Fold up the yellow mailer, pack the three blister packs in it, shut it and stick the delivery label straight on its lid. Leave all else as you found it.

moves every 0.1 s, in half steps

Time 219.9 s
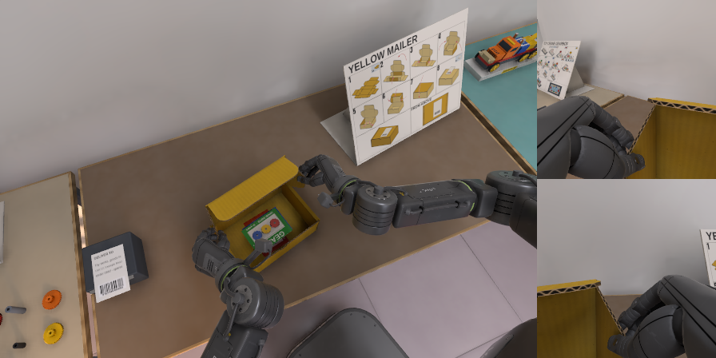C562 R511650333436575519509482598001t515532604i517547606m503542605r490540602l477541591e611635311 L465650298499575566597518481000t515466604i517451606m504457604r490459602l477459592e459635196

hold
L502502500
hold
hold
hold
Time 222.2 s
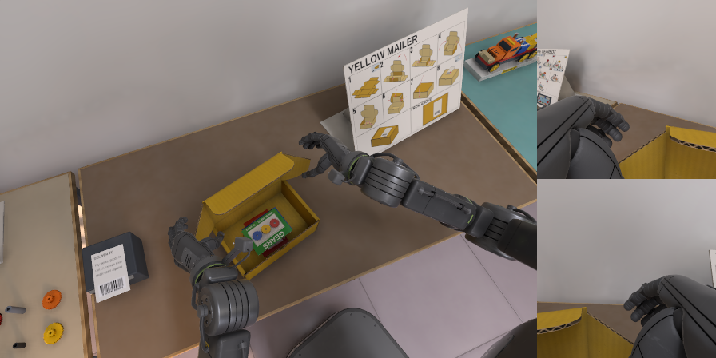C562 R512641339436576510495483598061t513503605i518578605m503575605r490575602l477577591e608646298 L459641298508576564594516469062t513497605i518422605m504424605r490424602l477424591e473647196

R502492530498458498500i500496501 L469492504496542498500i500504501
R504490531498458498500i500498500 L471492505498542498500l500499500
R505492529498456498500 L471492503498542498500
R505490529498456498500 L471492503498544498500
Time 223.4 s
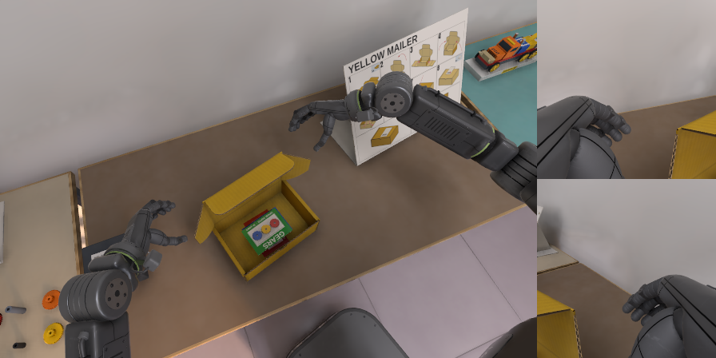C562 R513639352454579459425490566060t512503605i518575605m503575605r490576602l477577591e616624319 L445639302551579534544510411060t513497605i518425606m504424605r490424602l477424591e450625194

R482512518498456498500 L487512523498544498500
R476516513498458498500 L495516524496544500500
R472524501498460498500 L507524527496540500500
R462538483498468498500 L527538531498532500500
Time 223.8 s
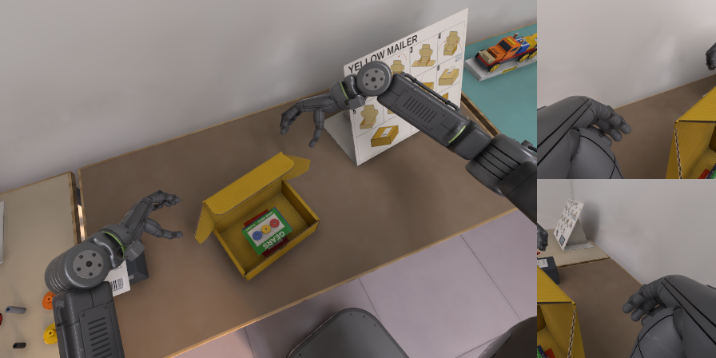C562 R509643354467579447411493545060t512503605i518575605m503575605r490576602l477577591e604622322 L445643306559579517519507402060t513497605i518425606m504424605r490424602l477424591e450623206

R461544473500480498500 L537542530500520500500
R474530477500490500500 L530532520
R489512487
hold
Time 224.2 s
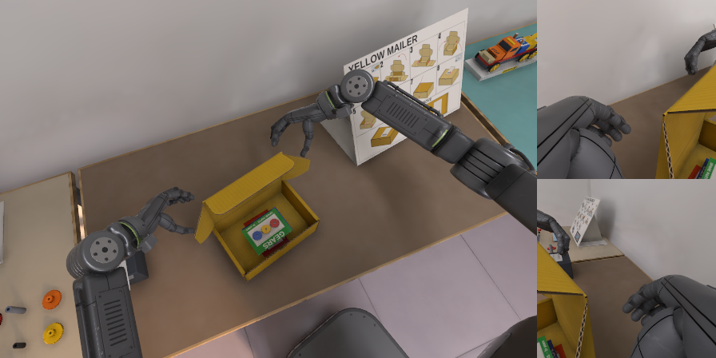C562 R504648351471578445408493538060t512503605i518575605m503575605r490576602l477577591e597624321 L449648309560579514513507401060t513497605i518425606m504424605r490424602l477424591e453625212

L500498498500500500500
R502500498
hold
hold
hold
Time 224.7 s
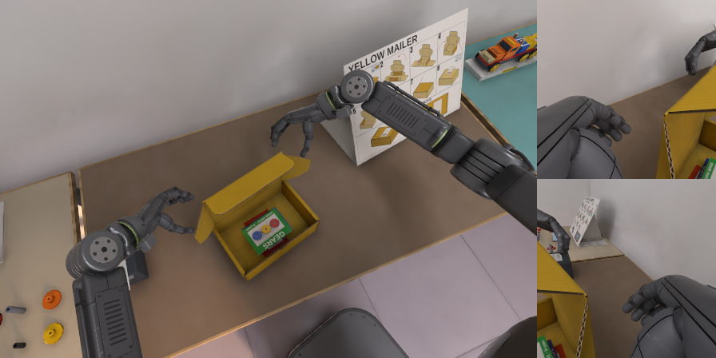C562 R504648351471578445408493538060t512503605i518575605m503575605r490576602l477577591e597624321 L449648310560578514513507401060t513497605i518425606m504424605r490424602l477424591e453625212

hold
L502498496
R502496498
hold
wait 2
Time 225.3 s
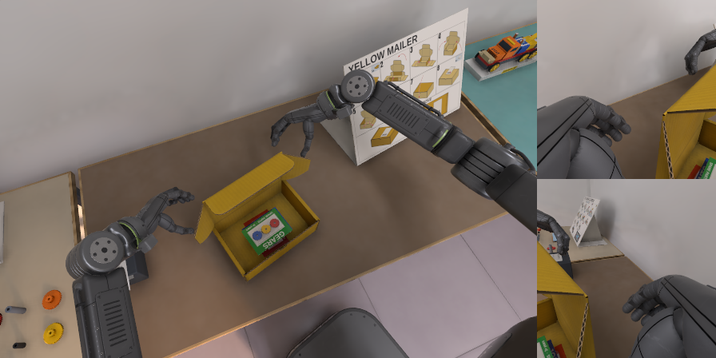C562 R504648351471578445408493538060t512503605i518575605m503575605r490576602l477577591e597624321 L449648309560579514513507401060t513497605i518425606m504424605r490424602l477424591e453625212

R501500472500502500500 L523498495500502500500
R500502450 L545500491
R498504433 L560502489
R492506435 L563506491e504512480
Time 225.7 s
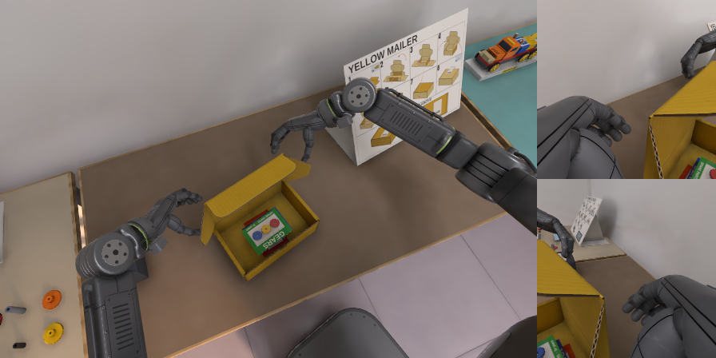C562 R504648344471579446408493539060t512503604i518575605m503575605r490576602l477577591e601626320 L455648308560579513512507401061t512498605i518425606m504424605r490424602l477424591e454627209

R483506440502500504500 L563508499504502500500
R478508443503500506500e505516489 L560510505508502501500
R490516448505500511500t502501500e518520484 L553516496510500501500t502498500
R506524452505500513500t503501500 L545522479512500501500
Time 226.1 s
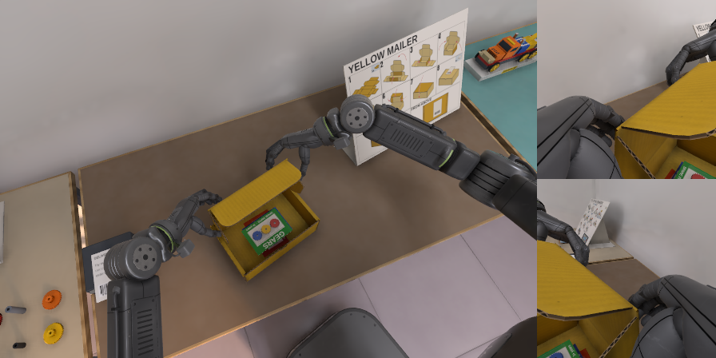C562 R501650335468579447409489539061t511502604i518575605m503575605r490576602l477577591e603629317 L465650309560579515511511401062t511498604i518425606m504424605r490424602l477424591e455630206

R521532458504502515500 L536530468514500502500
R527538461506502515500t504501500 L530538463516500500500t503498500
R528544467506500515500 L524544465518500500500
R526548471508500517500t503502501 L520548468520500502500
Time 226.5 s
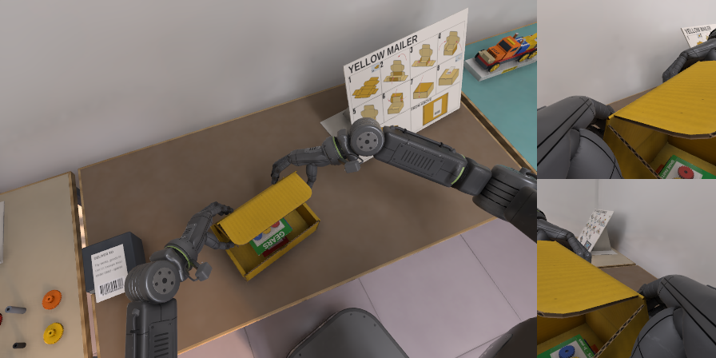C562 R505656328461577450410480539061t512502604i518576605m503575605r490576602l477577591e611634312 L471656303559577523511520403060t512497604i518423605m504424605r490424602l477424591e458635197

R523550478510500521500 L513550471524500503500
R522548484509500523500 L507550475524500503500i499502500
R515534492506500517500 L502536482518500502500
Rt500502500i500498500r500499500l500499500 Lm499501500
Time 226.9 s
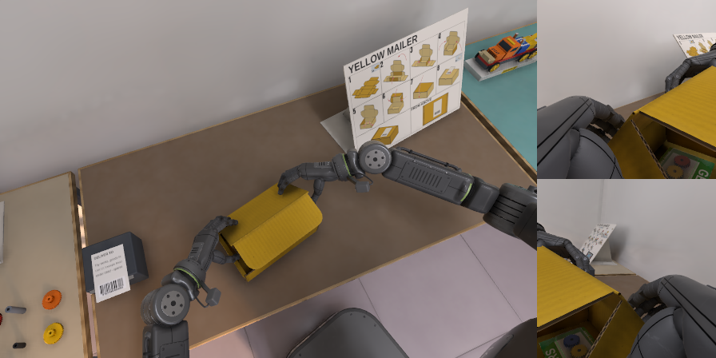C562 R508664325451574454414466537062t514502605i518577605m503577605r490576602l477577591e616640305 L472664299558574533510533406062t513497604i518423605m504423605r490424602l477424591e464640191

R502508500t499506500i500496500m500497499r500495500l500495501 Li499503500m499502500
R500502500t500508500i500495500 Lm499503500
Rm500497500r500499500 Lt501498501i500503500r499501500
Rt501507500i499495500m500497500r499499500l500498500 Li500503500
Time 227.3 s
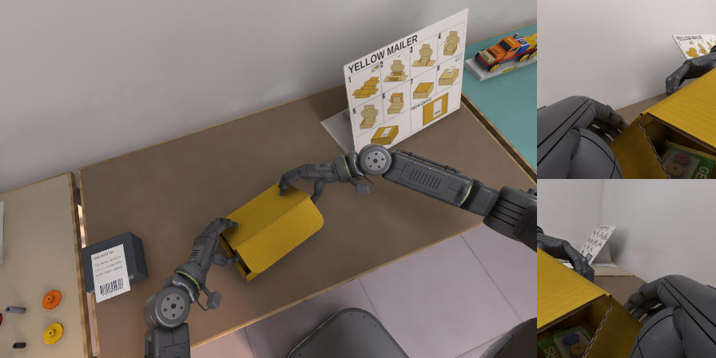C562 R508665325451574454414465537057t512505605i518575605m503576605r490574602l477572592e616640304 L472665299558574534510535407062t513498604i517424605m503423605r490423602l477424591e464640190

Rt502504500l500498500 Li500503500m500503500
R502496500500500498500t501502500i500497500m500498500r500499500 Lt500497500
R511480505503498492500t501500500i500499500m500499500l500501500 L496500496t500498500i500503500m500502500r500502500l500501500
R521460510504494482500t500499500i500501500m500501500r501501500l500502500 L493500491t500494500i500504500r500506500l500504501
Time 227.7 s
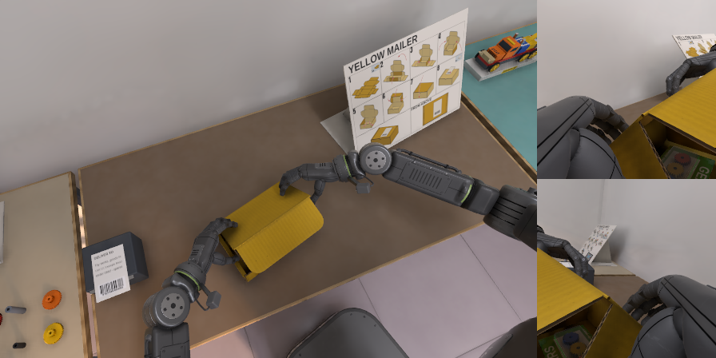C562 R508664326452575455413467537055t512506605i518573605m503575605r490573602l477571592e616639305 L472665299558574534510534407061t513498605i518424605m504423605r489424602l477424591e464640190

R521448507507490475500t500498500i500503500m500503500r500502500l500501500 L493500491t500493500i500505500
R513446495508488467500t500496500i500505500m500504500r500505500l500502500 Lt500492500i500506500m500503500r500501500l499502500
R505448489508488465500t500493500i500507500m500505500r500507500l500507498 Lt501496500i500505500l499501499
R502446482510492465500t500499500i500500501m500499500r500501500l500503500 Lt501499500i500504500l499500499
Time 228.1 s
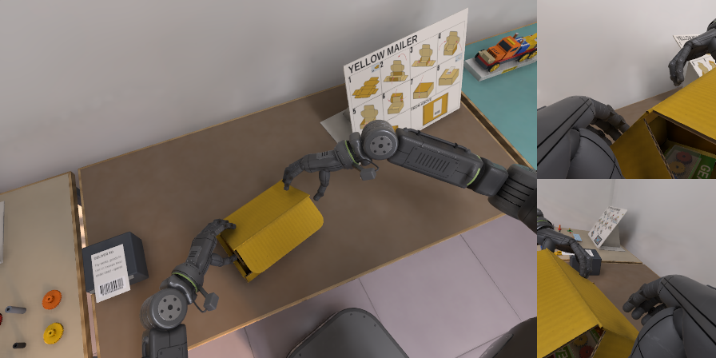C562 R512655326469584455406482530063t512502605i518578605m503578605r490578602l477574592e616632313 L471665298558574534510535407056t512493605i518426605m504424605r489426602l478431593e464640190

R503436470517504476500i500498500 Lt501500500i499503500l499499498
R501426456524516487500i500496500l500499500 Lt501501500
R491434437529524495500l500501500
R477452423528526499500 Lt500501500i500502500m500501500
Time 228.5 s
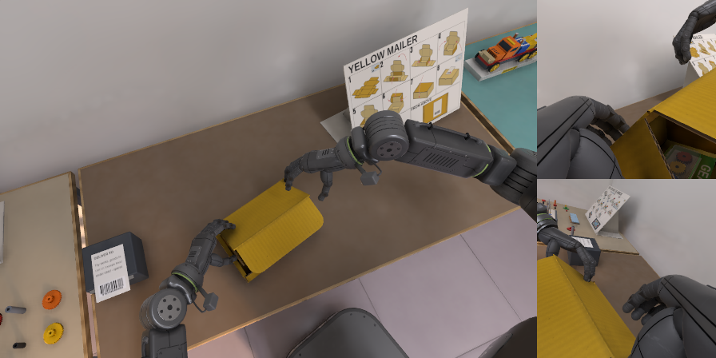C562 R512644320477592469407488534060t512503605i518576605m503576605r490577602l477575592e616627317 L471665298558574534510535407057t512495604i518426605m504424605r489426602l477431592e464640190

R462476415528528501500
R451494418528528503500
R441508423526526503500
R438516430522522503500 Lt501501500
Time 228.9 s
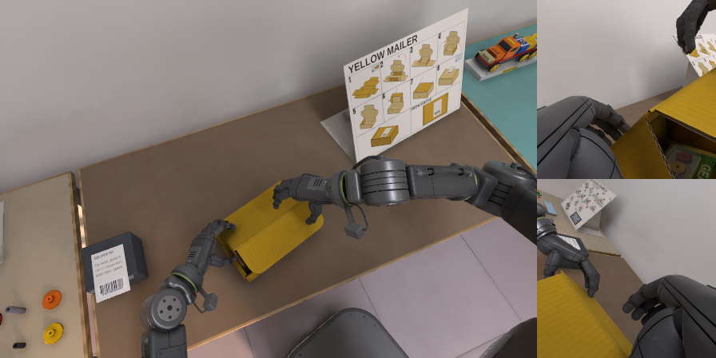C562 R504642306473596489414481547060t512503605i518576605m503576605r490577602l477577591e605634313 L471665298558574534510534407058t512495604i518426605m504424605r489426602l477430591e464640190

R453514452516514502500
R477508475508506501500
hold
hold
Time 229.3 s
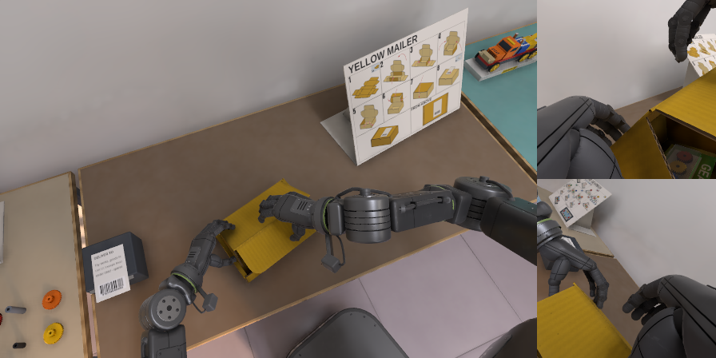C562 R497644300472596497417477551060t512503605i518576605m503576605r490577602l477577591e596638309 L470665298558574534510534407059t512496604i518426605m504424605r489426602l477430591e464640190

R504498500
hold
hold
R504508498503500506500 Lt500501500i500500501m499500500r500499500l500498500
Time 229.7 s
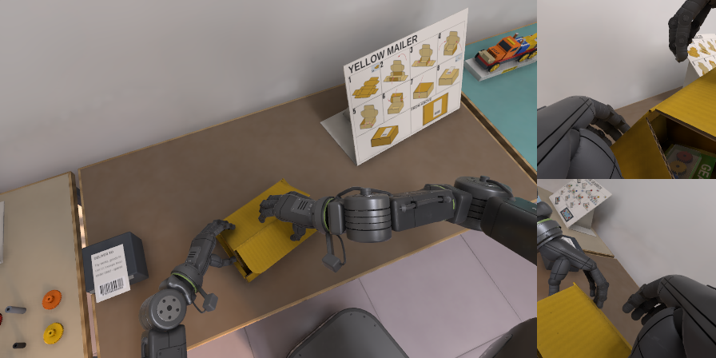C562 R497644300472596497417477551060t512503605i518576605m503576605r490577602l477577591e596638310 L470665298558574534510534407059t512496604i518426605m504424605r489426602l477430591e464640190

R509516495507500511500 Lt500506500i500497501m500495500r500495500l500491499
R511524493510498515500 Lt501511500i500490501m500490500r501491500l500487497
R511524493510498515500 L500500500t501512499i500488499m500489500r500487500l500487496
R508522497507498513500 L486500513491506505500i499491499m500492500l500491496
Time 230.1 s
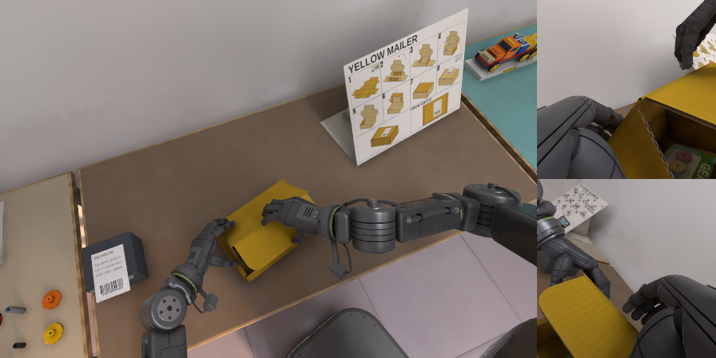C562 R498648299464593502419467548060t512503605i518576605m503576605r490577602l477577591e602640307 L470665298558574533510534407081t513507604i518414605m504414605r489415602l477416588e464640190

R504520498503498508500 L471500525482512512500i499496498r500494500
R500520502504500504500 L466504534478516518500i500497499m500498500
R500522502t500499500 L470512537476518517500i500499500
R500522502502500502500 L478518536476518517500
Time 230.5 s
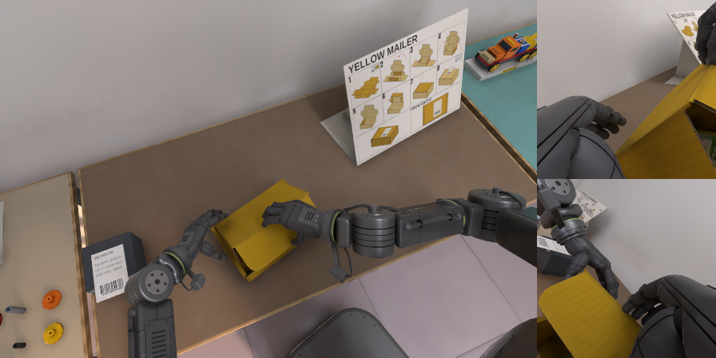C562 R498651300461592504420464547060t513503605i518575605m503577605r490577602l477577591e605642305 L465667303554583517498522402081t513509603i518411604m504411605r490411602l477413586e460636200

R500522502m500499501 L484522536476518519500
R497526506502500502500 L490526535474518519500
R495528507i499502500 L494532532476518517500
R492532513 L502544520480516516500
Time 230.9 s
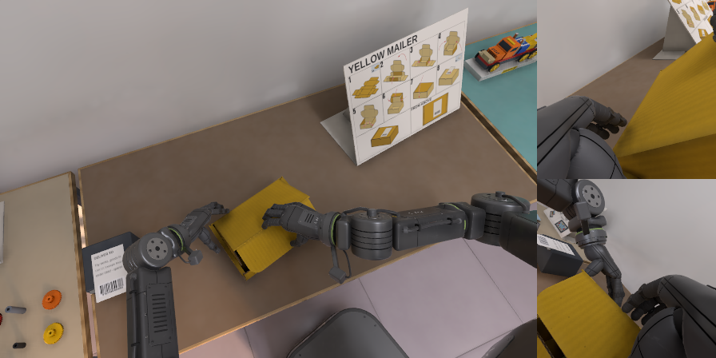C562 R498655301459591504420462547061t513502605i518576605m503576606r490577602l477577591e606643303 L462673309546589499485506401081t513509603i518412605m504411605r490411602l477413586e459631215

R490532515t500501500 L511552509484512512500
R486530516496500496500i499500501 L512540499
R484528520493500489500i499499501
R482530520488500481500t499505500i500496500r500495500l500497501e465484522 Li502504502
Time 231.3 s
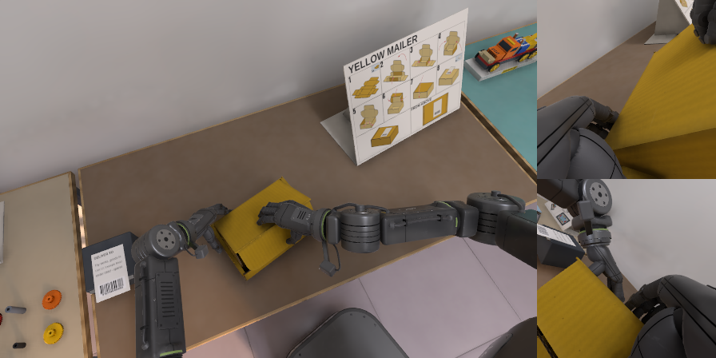C562 R495661304463593502419466548065t514500604i517579606m503577606r490576602l477577591e605643303 L463679309542591493482500402081t513509603i516407603m504411605r490411602l477413586e461631220

R486534516486500478500t499510500i500493500m500497499r500494500l500495501e463484522 Li502506502
R493536505488500479500l500496500e472490515 Li503507503
R503536494492500483500e483498504 Li503508503
R505524493495500489500t499507500i500498500 Li503508503
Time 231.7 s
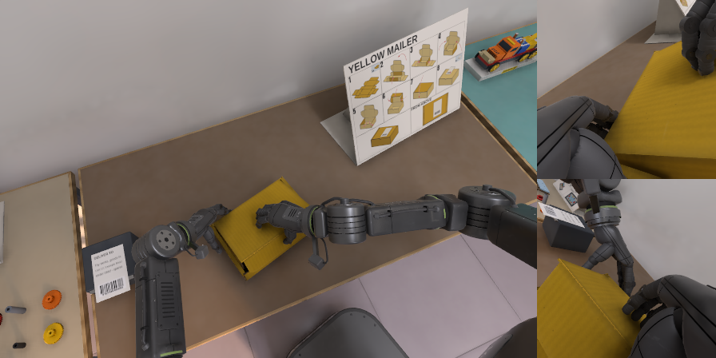C562 R494666304474596496416479550058t514503604i517573605m504575604r490571602l478570593e600641306 L463679309541591493482500402081t513509603i516407603m504411605r490411602l477413586e461631220

Rt498504501i500501500m500500501 Li503510504
R502506498t499502501i500501500
Rt499502500m500500501 Li503511504
Rt498502500
